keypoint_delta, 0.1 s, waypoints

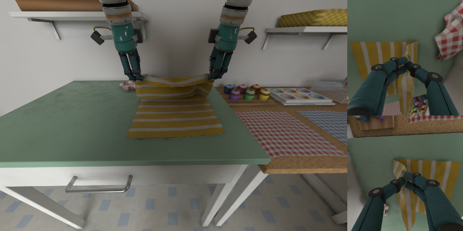R 140 120 420, -4 96 27, 7 27 -96, 0, tips 0 -7 145, 12 5 146, -12 6 146. L -122 119 395, 2 96 27, -3 -27 96, 0, tips 0 9 145, 12 -3 146, -12 -3 146. Base. Head 0 36. Camera 1060, 0 58 81, 100 0 0

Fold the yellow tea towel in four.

R500512485497497510498501502t500521488i500483491m500485492 L499514476502498505502500506t500479488i500514492m500518491 B500500500 E499501
